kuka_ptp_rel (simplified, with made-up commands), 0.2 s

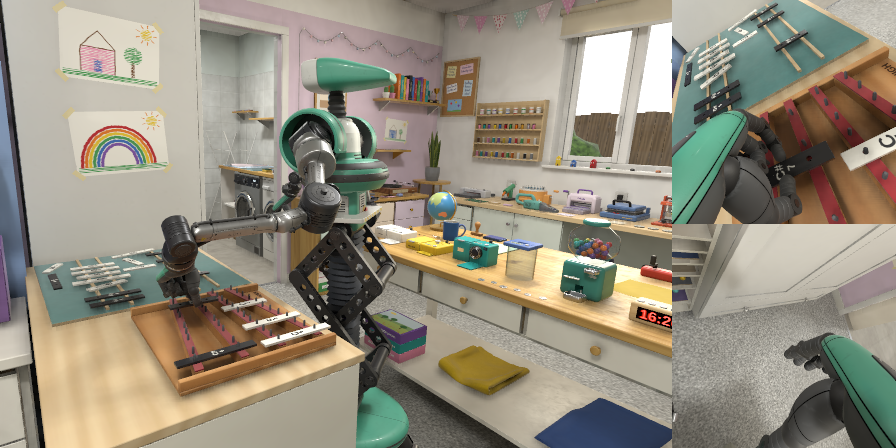R joints -15 8 0 138 0 -97 0, 316 -242 64, -24 -14 -96, 97 1 -24, 96, tips 15 -12 123, 21 106 124, 4 106 125, -13 107 122, -28 104 102. L joints -39 46 60 72 95 -97 -81, 143 617 61, -13 -18 -98, -82 57 0, 8, tips 18 -30 107, 19 -62 108, 6 -45 63, -10 -42 57, -22 -42 51. Torso joints 322. Base. Camera -434 1376 442, 30 -93 -20, -95 -31 3

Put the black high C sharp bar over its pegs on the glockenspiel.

R: PTP_REL {A1 -0.06, A2 0.00, A3 0.00, A4 0.06, A5 -0.01, A6 0.01, A7 0.00}
L: PTP_REL {A1 0.55, A2 -0.03, A3 -1.26, A4 0.03, A5 -0.65, A6 1.06, A7 0.67}
L: GRIP(0.0)
